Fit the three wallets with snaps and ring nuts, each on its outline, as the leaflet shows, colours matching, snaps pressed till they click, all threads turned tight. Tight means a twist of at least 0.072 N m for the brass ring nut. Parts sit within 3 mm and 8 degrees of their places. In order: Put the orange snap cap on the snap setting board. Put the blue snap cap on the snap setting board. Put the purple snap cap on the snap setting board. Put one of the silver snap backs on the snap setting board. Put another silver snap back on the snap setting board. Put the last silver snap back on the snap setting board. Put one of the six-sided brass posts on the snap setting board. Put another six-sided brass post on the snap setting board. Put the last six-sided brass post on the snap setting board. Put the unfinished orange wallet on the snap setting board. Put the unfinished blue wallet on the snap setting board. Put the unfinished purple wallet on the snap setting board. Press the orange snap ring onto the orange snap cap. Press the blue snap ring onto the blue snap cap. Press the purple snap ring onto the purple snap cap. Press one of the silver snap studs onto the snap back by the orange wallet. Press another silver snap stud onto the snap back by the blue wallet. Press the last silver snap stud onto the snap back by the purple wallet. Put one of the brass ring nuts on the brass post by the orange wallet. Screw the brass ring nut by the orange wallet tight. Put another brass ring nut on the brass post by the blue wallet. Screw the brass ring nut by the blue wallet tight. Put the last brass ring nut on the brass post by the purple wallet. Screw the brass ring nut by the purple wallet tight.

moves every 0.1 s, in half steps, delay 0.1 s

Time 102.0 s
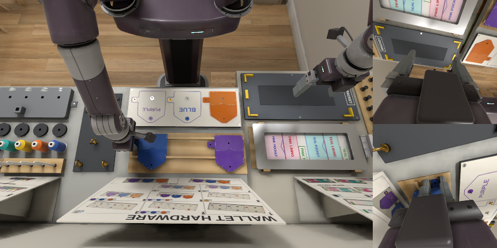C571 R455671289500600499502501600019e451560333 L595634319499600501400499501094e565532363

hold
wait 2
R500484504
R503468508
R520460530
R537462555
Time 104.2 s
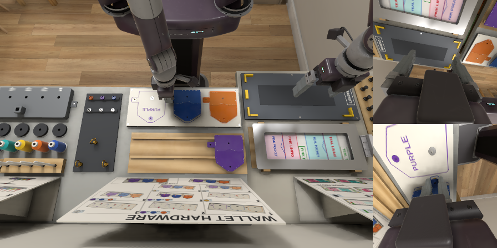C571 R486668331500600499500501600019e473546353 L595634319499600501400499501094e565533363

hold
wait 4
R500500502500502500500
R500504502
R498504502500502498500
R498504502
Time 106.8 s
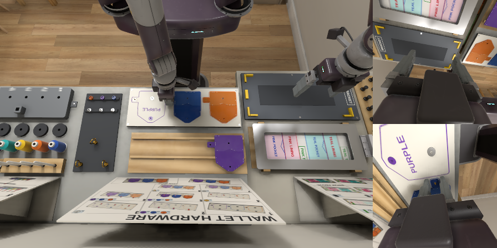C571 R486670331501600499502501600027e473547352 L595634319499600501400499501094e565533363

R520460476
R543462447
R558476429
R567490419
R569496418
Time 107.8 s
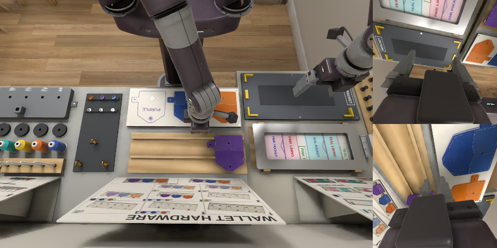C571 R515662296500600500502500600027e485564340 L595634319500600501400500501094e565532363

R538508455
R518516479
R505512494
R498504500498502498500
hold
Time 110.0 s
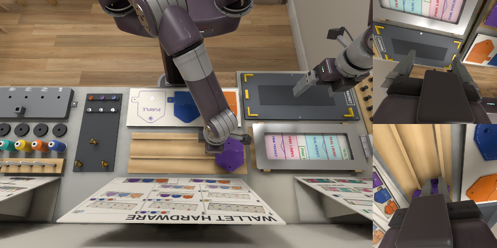C571 R522671287501600499502501600019e489577336 L595634319499600501400499501094e565532363

R494468505
R470456520
R445454535
R428466546
R417482553
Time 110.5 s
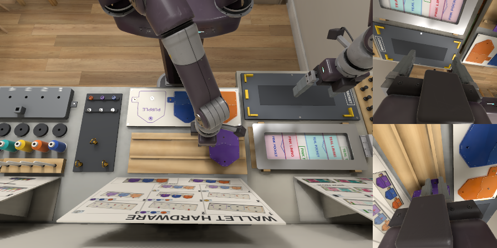C571 R513662293502600498502502600019e483562340 L595634319499600501400499501094e565532363

R411492557
R411496557502498502500
R411500559
R409500558
R411498557
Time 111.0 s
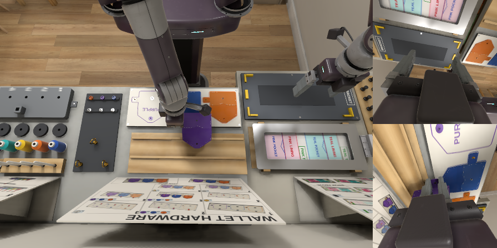C571 R489661308501600498501502600019e471548346 L595634319499600501400499501094e565533363

R411498557
R411500557
R409500558
R411500557
R413504557
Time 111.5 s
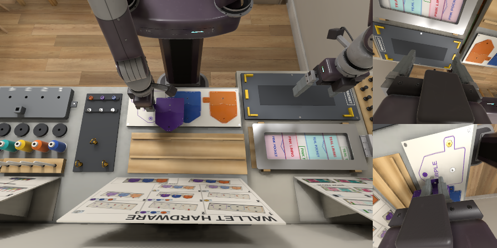C571 R466662322501600498501502600019e457541352 L595634319499600501400499501094e565533362

R423514550
R436522541
R460528527
R483526513
R494516503
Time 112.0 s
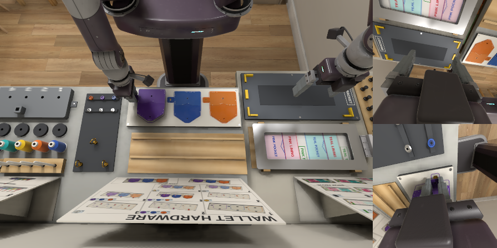C571 R452667331501600499501501600019e450543350 L595634319499600501400499501094e565533362

hold
hold
hold
hold
hold
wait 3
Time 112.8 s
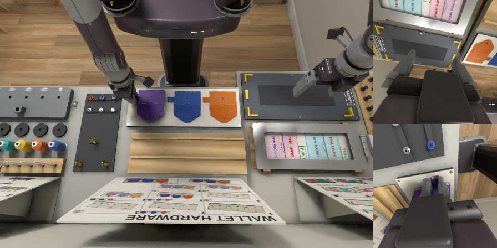C571 R452668331500600499501501600019e450544350 L595634319499600501400499501094e565533362

R500500502
R500502504500498500500
R500504504
R500504502
R500504502
R500504502
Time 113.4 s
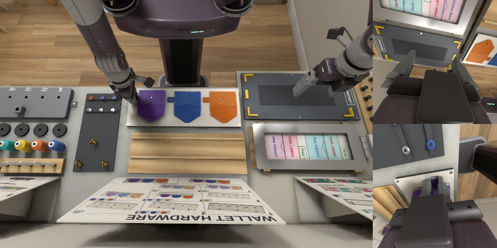C571 R452669331500600499500501600019e450545349 L595634319499600501400499501094e565533362

R500504502
R498504502
R498504502
R498504502
R500502500
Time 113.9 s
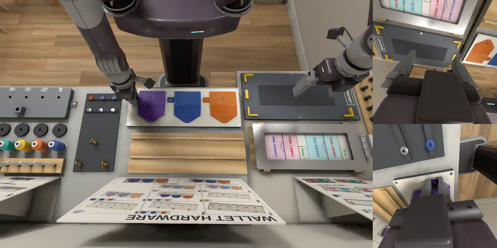C571 R452671331500600499500501600019e450546348 L595634319499600501400499501094e565533362

R500500500
hold
hold
R498500502500500500510
R498500502500500500508
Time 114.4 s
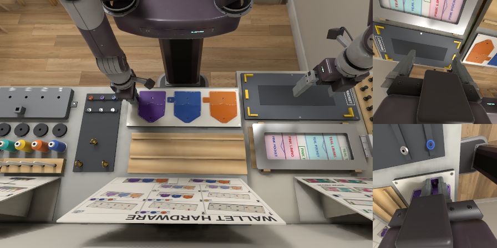C571 R452671331500600499500501600021e450546348 L595634319499600501400499501094e565533362

hold
hold
R500490502
R500474502
R484462503
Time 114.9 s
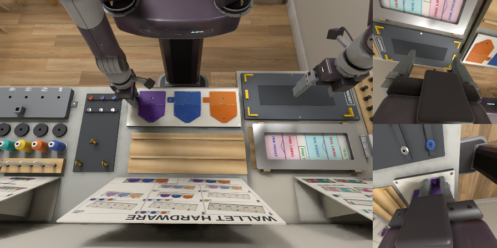C571 R452669331500600499500501600027e450544349 L595634319499600501400499501094e565533362

R451454504
R421458505500500500497
R401476506
R389492504
R387498506
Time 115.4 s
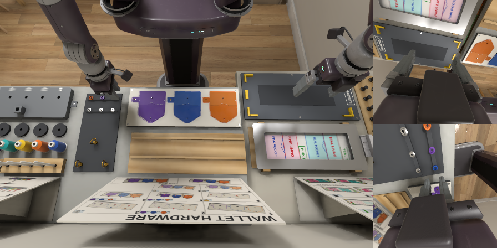C571 R431661331501600499500501600024e436538356 L595634319499600501400499501094e565533362

R393500507
R401500506500502502500
R421504507
R453510506
R480514502
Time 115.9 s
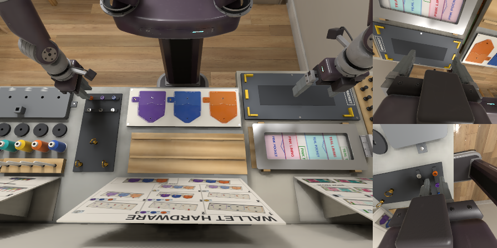C571 R409662332501600499501501600024e422541357 L595634319499600501400499501094e565533362

hold
hold
hold
hold
hold
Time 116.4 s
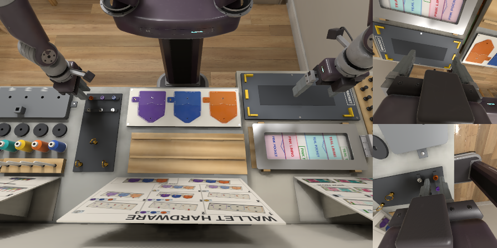C571 R409663332500600499501501600024e422542357 L595634319500600501400500501094e565533362

hold
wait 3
R500510504
R500520504502500500500
R500526502
R500526502
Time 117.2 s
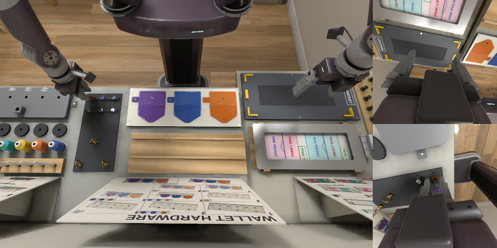C571 R409667332500600500500500600024e420545354 L595634319500600501400500501094e565533362

R500520502
R500514502
R500508502
R500504502
hold
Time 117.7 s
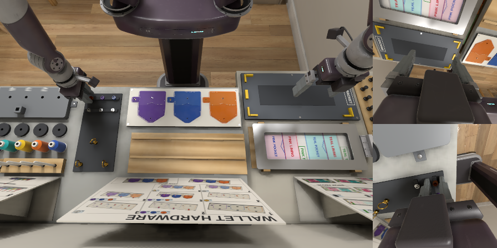C571 R409671332500600500501500600024e419548352 L595634319500600501400500501094e565533363

hold
R500498502498500500476
hold
hold
hold
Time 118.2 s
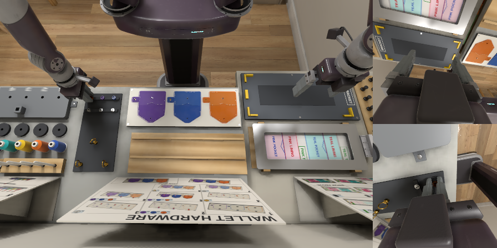C571 R409671333500600499501501600014e419548352 L595634319500600501400500501094e565533362

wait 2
R502482502
R508462501
R539452495
R571454490
R596470486
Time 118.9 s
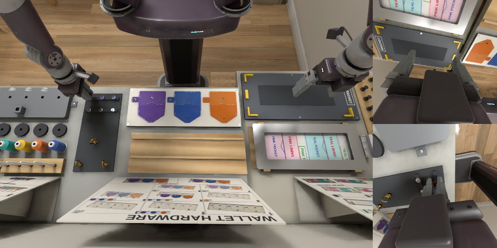C571 R414663332499600499501501600014e427540356 L595634319500600501400500501094e565533363

R608486483
R610496483
R610498483
R610500483
R612500484
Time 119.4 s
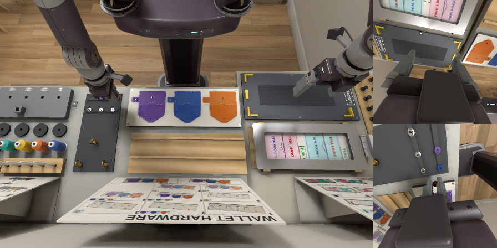C571 R446660326499600499501501600014e446539354 L595634319500600501400500501094e565533363

R612500484
R612498484
R612498484
R610500483
R610500483
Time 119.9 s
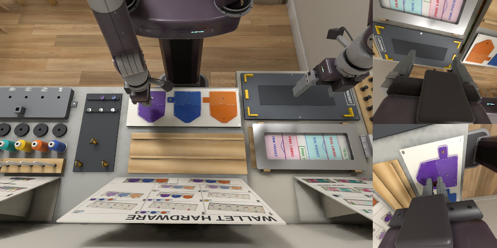C571 R473660322499600499500501600014e464542353 L595634319500600501400500501094e565533363

R612500482
R612500482
R610500483
R610498483
R610498483
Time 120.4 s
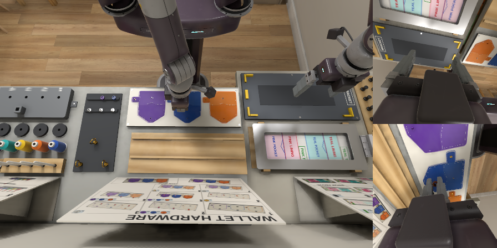C571 R506660317500600499501501600014e480549352 L595634319500600501400500501094e565533363

R610500483
R608502483
R600512485
R583522487
R551530492
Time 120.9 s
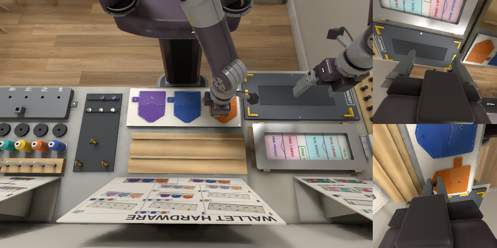C571 R531662313500600500501500600014e495562350 L595634319500600501400500501094e565532363

R518532498
R502520500500500498500
R498506502
hold
hold
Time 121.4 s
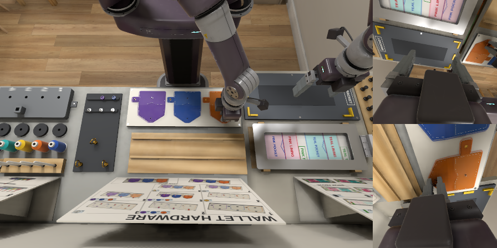C571 R536667312501600500500500600014e497566349 L595634319499600501400499501094e565532363

hold
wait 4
R496502500
R492506499
R492506499
R496506502
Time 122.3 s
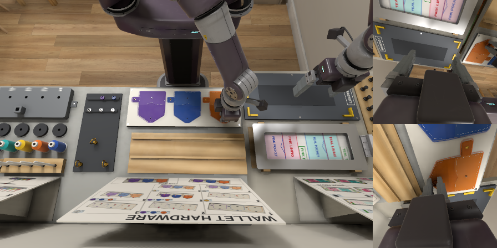C571 R535668311501600500500500600014e497566349 L595634319499600501400499501094e565533363

R498506502
R498504502
R498502502
hold
hold
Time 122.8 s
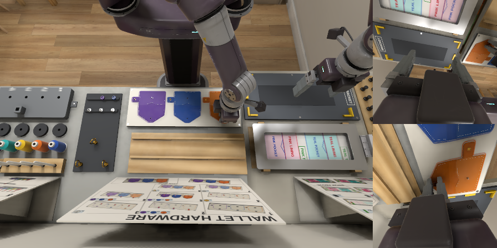C571 R535670311501600500500500600014e497567349 L595634319499600501400499501094e565532363

hold
R498502502
R498506502
R498510502
R498514502 L498498502
R498516502
R498514502500500500500
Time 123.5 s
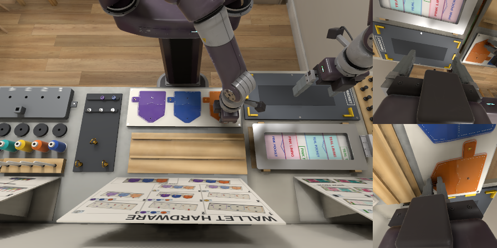C571 R535670311501600499500501600014e497568348 L595634319500600501400499501094e565533362

R498510502
R498504502
R498500502
R498498502
hold
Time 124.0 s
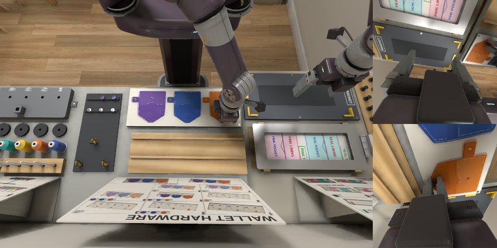C571 R535670311501600500500500600014e497568349 L595635319499600501400499501094e565533363

hold
R498498502500500500510
R498498502500500500508
hold
hold
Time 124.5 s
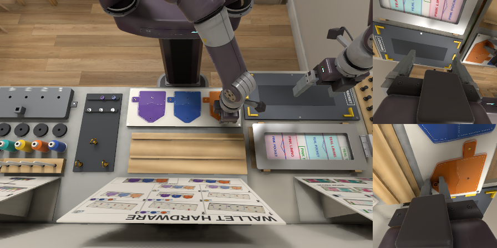C571 R535670311501600500500500600022e497568349 L595634319499600501400499501094e565532363

R498488502
R496472502
R475462506
R441456513
R412464521500500500503
